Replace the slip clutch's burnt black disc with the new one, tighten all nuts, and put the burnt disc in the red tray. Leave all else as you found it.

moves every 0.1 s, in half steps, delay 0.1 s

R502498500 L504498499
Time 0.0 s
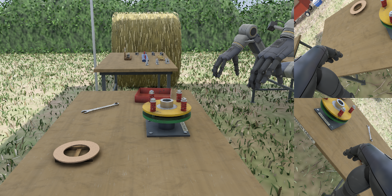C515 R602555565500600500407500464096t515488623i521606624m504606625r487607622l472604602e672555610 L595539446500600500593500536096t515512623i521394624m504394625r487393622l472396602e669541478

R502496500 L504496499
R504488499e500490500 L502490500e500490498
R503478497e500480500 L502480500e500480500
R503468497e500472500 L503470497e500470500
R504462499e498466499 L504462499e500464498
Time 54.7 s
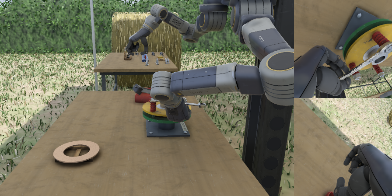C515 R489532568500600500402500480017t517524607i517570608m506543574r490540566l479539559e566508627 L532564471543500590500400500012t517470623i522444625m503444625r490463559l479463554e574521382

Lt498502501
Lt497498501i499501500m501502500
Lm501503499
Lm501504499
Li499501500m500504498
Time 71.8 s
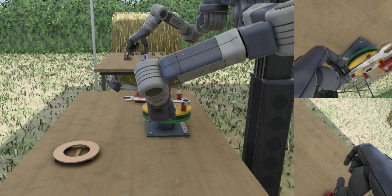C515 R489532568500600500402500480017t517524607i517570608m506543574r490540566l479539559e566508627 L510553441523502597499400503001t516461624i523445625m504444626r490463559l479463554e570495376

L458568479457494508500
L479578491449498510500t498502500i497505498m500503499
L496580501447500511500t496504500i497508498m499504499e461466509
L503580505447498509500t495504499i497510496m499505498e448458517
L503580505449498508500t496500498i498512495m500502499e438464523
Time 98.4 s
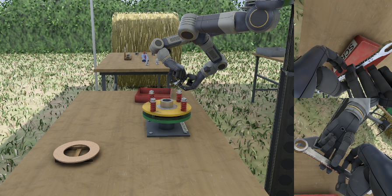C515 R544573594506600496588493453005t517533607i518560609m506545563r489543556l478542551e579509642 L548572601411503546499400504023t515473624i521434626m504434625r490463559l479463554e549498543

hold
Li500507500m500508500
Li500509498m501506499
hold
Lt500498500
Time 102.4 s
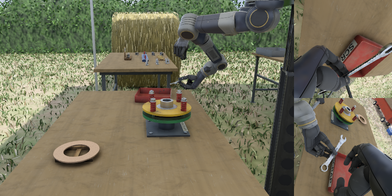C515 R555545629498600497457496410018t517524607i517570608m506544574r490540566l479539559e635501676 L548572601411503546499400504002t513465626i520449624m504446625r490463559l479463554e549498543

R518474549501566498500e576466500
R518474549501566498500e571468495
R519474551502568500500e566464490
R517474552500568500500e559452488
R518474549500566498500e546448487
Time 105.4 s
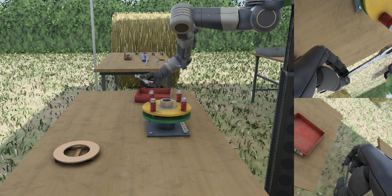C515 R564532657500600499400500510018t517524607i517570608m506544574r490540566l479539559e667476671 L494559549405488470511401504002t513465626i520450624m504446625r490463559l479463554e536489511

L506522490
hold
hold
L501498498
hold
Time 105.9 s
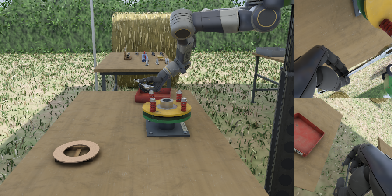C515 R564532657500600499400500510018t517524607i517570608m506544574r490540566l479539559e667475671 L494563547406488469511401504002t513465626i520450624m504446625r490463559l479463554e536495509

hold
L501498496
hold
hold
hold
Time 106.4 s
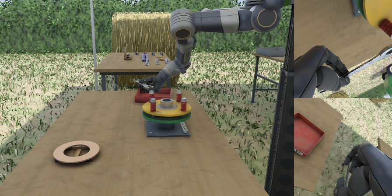C515 R564532657500600499400500510018t517524607i517570608m506544574r490540566l479539559e667475671 L494563547406488469511401504002t513465626i520450624m504446625r490463559l479463554e536495508

L505506488504502501500
L510510481509504502500
L515508478507504502500
L515504476e500512473
L515500476e501518469
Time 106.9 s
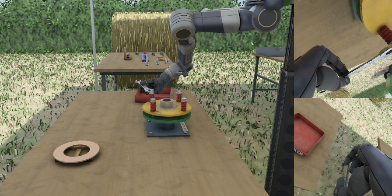C515 R564532657500600499400500510018t517524607i517570608m506544574r490540566l479539559e667475671 L496565543405488471512401500002t513465626i520450624m504446625r490463559l479463554e536495505

L513498478e501510477
L509498487e501506485
Le501506496
hold
hold
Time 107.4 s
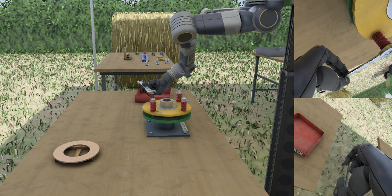C515 R564532657500600499400500510018t517524607i517570608m506544574r490540566l479539559e667476671 L498565541405488471512401500002t513465625i519449624m504446625r490463559l479463554e536498500

Lt505485495i501502499m501506496
Lt507478491i502501498
Lt507480492i501503498m501506495
Lt507482493i500506497m501510494
Li500507497m501513492
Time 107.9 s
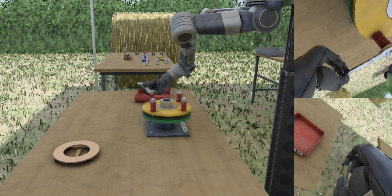C515 R564532657500600499400500510018t517524607i517570608m506544574r490540566l479539559e667476671 L498565541405488471512401500000t515461624i521446624m505445623r490463559l479463554e536498500

L502500493
Li500506497
hold
hold
L493500489500488500500
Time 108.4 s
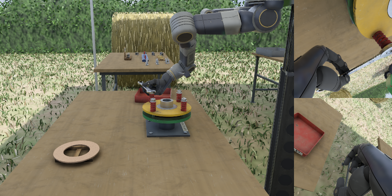C515 R564532657500600499400500510018t517524607i517570608m506544574r490540566l479539559e667476671 L498565541405488471512401500000t516462624i523447623m509447622r490463559l479463554e536498500

L482500486500476500500
L478500485500472500500
L477498483500472500500
L472498478500472500500
L469498475502472500500
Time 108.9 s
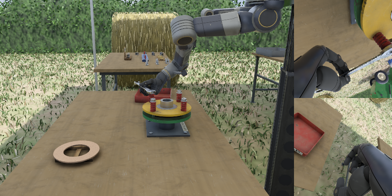C515 R564532658500600499400500510018t517524607i517570608m506544574r490540566l479539559e667476671 L494565540413488453512401503000t516463624i523448623m508448621r490463559l479463554e537501504

L469498473500470502500
L473498474500472502500
L485498479500482500500
Le499494506
hold
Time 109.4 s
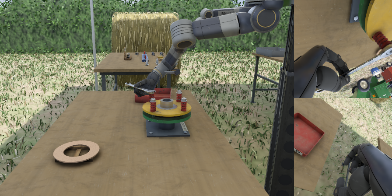C515 R564532657500600499400500510018t517524607i517570608m506544574r490540566l479539559e667475671 L489565536424488436511401505000t516463624i523448623m508448621r490463559l479463554e537504508

hold
L489498480502484500500
L477498473502470501500
L475498467500466502500
L479500466500466500500
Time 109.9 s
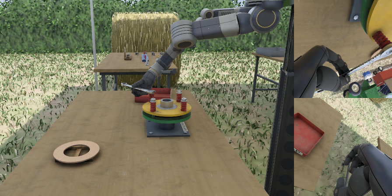C515 R564532657500600499400500510018t517524607i517570608m506544574r490540566l479539559e667476671 L485565533434488426511401506000t516463624i523448623m508448621r490463559l479463554e538505511

L482500467500464500500
L486498468502466500500
L488498468502466500500
L490498469500468500500
L499500478500480500500
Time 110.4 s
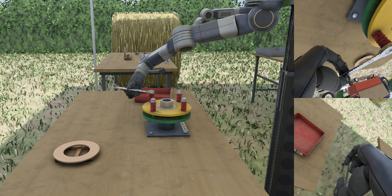C515 R564532657500600499400500510018t517524607i517570608m506544574r490540566l479539559e667476670 L480565525460488409508401509000t516463624i523448623m508448621r490463559l479463554e541509519

hold
hold
hold
L510498500502504500500
L511498503500506500500
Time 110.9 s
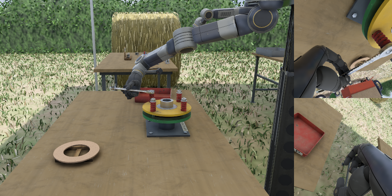C515 R564532657500600499400500510018t517524607i517570608m506544574r490540566l479539559e667476670 L480565523465488407508401510000t516463624i523448623m508448621r490463559l479463554e542511523

L510498500500504500500
L510500498
hold
hold
Lt498514500i500493503m501494504
Lt499513499i500491503m500491505
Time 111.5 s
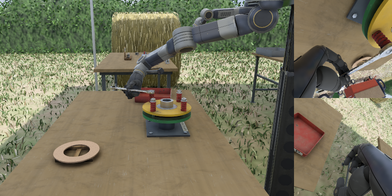C515 R564532657500600499400500510018t517524607i517570608m506544574r490540566l479539559e667476670 L480565524462488408508401509000t516463624i523448623m508448621r490463559l479463554e541510521

Lt500513498i500490503m500489505
Lt500508499i500499500m498493502
Lt500501501i500504499m498501500
Lt500498501i500507498m499505498
Lt500497501i499511497
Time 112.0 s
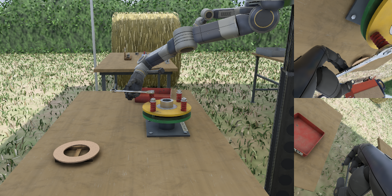C515 R564532657500600499400500510018t517524607i517570608m506544574r490540566l479539559e667476671 L481565524462488408508401509024t515478623i523440626m507437627r490463559l479463554e541510521

Li499512496m500502499
Li499510496
Li499504498
Li500496501
Li500490503
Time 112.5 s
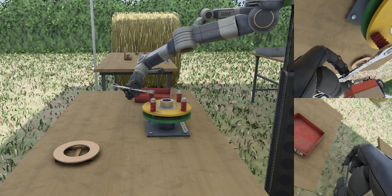C515 R564532657500600499400500510018t517524607i517570608m506544574r490540566l479539559e667476671 L481565524462488408508401509013t515475624i522452622m507441625r490463559l479463554e541510521

Li499489503
Li499488503
Li500495501
L502496500503500497500i501503500
L503492505514502490500i501508499
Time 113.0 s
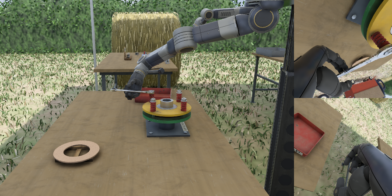C515 R564532657500600499400500510018t517524607i517570608m506544574r490540566l479539559e667476671 L481565524462488408508401509021t515475624i522436626m507440625r490463559l479463554e541510521

L502490510517502486500i501507499
L503494505510502491500i500504499
L502496500i500504498
hold
Li499504498
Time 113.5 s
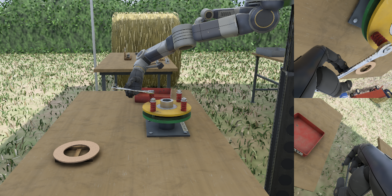C515 R564532657500600499400500510018t517524607i517570608m506544574r490540566l479539559e667476671 L481564526460499408501400500018t515475624i523443625m507441625r490463559l479463554e540507518

Li499504498
Li499505498
L504500499i499504498
L506500499i499503499
Li499501500
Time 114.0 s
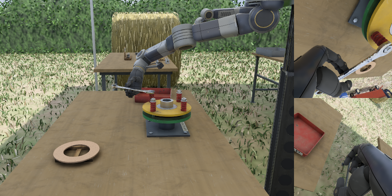C515 R564532657500600499400500510018t517524607i517570608m506544574r490540566l479539559e667476671 L481564526460499408501400500016t515475624i522446623m507441625r490463559l479463554e540508518

Li500499501
Li501498502
Li502498502
L501498498i502500500
Li501503498
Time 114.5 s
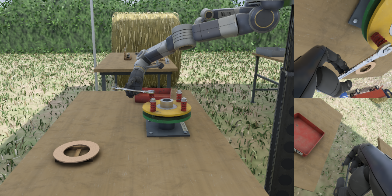C515 R564532657500600499400500510018t517524607i517570608m506544574r490540566l479539559e667476671 L481564526460499408501400501018t515475624i523442626m507441625r490463559l479463554e540508518

L504500499500502500500i500501499
L507500504500508500500i498502498
L507502504500508500500i497503498
L504500501500504500500i497505497
Li498506498
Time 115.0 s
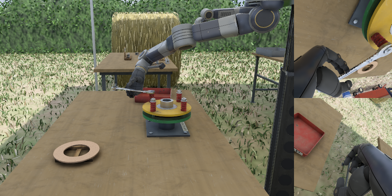C515 R564532657500600499400500510018t517524607i517570608m506544574r490540566l479539559e667476671 L482564527457499410501400501017t515475624i523443624m507441625r490463559l479463554e540507517

hold
Li501505500
hold
Li502501501
Li503497502
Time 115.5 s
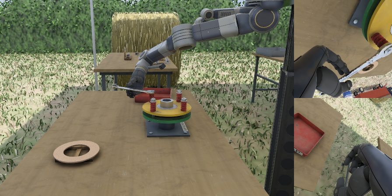C515 R564532657500600499400500510018t517524607i517570608m506544574r490540566l479539559e667476671 L482564528456499410500400501015t515475624i522448624m507441625r490463559l479463554e540507517

Lt500491500i499500501m497503501
Lt500487500i497503499m498504501
Li497506497m498504500
Li498505498
Lt499496499i498505497
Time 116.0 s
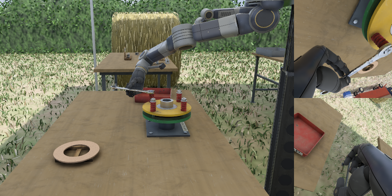C515 R564532657500600499400500510018t517524607i517570608m506544574r490540566l479539559e667476671 L482564527456499410500400501003t515464625i521447625m504445626r490463559l479463554e540507517

Lt499495499i498506497
Lt499493499
Lt500492498i501508497
Lt501492497i501509496
Lt502492496i501510496m500501499
hold
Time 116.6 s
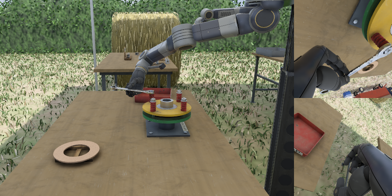C515 R564532657500600499400500510018t517524607i517570608m506544574r490540566l479539559e667476671 L482564527456499410501400501001t515462625i520447624m504445626r490463559l479463554e540507517

hold
hold
L489496498t499499501i499501500
L476496502t499498501m500500501
L472496503t498496501i498503500
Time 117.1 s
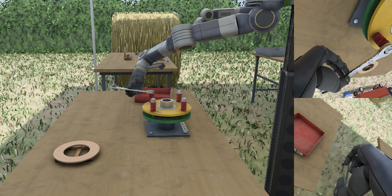C515 R564532657500600499400500510018t517524607i517570608m506544574r490540566l479539559e667476671 L481564528456499410501400501002t515464624i521447624m504446625r490463559l479463554e540508518

L474496502t498494500i498505499
L486496501t499494498i499508497m501501499
Lt500493496i501507497
hold
hold
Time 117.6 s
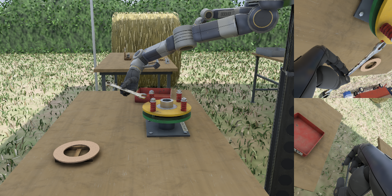C515 R564532657500600499400500510018t517524607i517570608m506544574r490540566l479539559e667476671 L475564529457499410500400501002t514463625i520446625m505446625r490463559l479463554e542509524

hold
hold
L498472499500502500500
L499450502500504500500e489464488
L520456507500510500500
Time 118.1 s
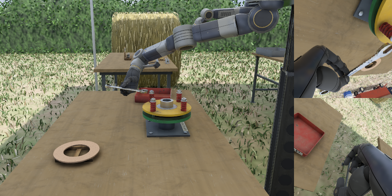C515 R564532657500600499400500510018t517524607i517570608m506544574r490540566l479539559e667476671 L475562529456499410500400501002t514462624i521446625m505445625r490463559l479463554e541507523

L545474516500520500500
L558482517500524500500
L574490523498530500500
L592500529498538500500
L603504533498544500500e496486474
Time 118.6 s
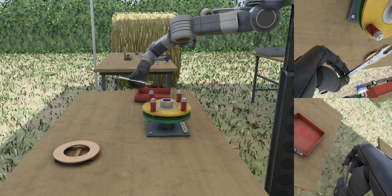C515 R564532657500600499400500510018t517524607i517570608m506544574r490540566l479539559e667476671 L486554534439499421501400501002t514462624i521446625m505445625r490463559l479463554e537499510

L605504532498544500500
L605504532498544499500
L603506533498544500500
L595512528498540500500
L583520521498534500500
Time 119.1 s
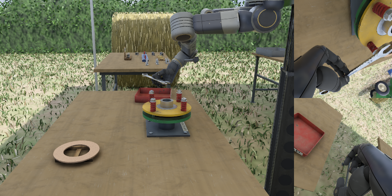C515 R564532657500600499400500510018t517524607i517570608m506544574r490540566l479539559e667476671 L513556545411498454502400502002t514462624i521446625m505445625r490463559l479463554e536497507

L555528507500522500500
L528534495
L510524491500502500500
L503510495
Le499492504
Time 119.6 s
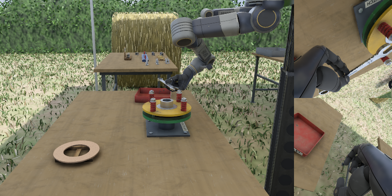C515 R564532657500600499400500510018t517524607i517570608m506544574r490540566l479539559e667476671 L526563548405497470502400502002t514462624i521446625m505445625r490463559l479463554e537503511

hold
hold
hold
hold
hold
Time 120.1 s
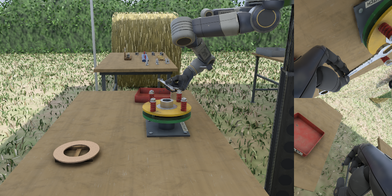C515 R564532657500600499400500510018t517524607i517570608m506544574r490540566l479539559e667476671 L526563548405497470502400502002t514462624i521446625m505445625r490463559l479463554e537502511

L499498496
hold
hold
hold
L508504492500500498500
L515508484497500497500
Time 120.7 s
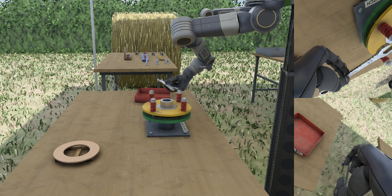C515 R564532657500600499400500510018t517524607i517570608m506544574r490540566l479539559e667476671 L525563547405497470502400502002t514462624i521446625m505445625r490463559l479463554e537502511

L516506480497500497500
L515502478
L515500476
L513500478
L509500487
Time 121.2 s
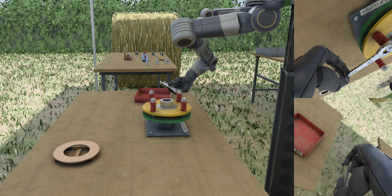C515 R564532657500600499400500510018t517524607i517570608m506544574r490540566l479539559e667476671 L529564543404499470500400503002t514462624i521446625m505445625r490463559l479463554e537503508

L505498495
hold
hold
Lt504491497i500505497m500507495
Lt506483494m500509494
L501500496t507483495m500511493
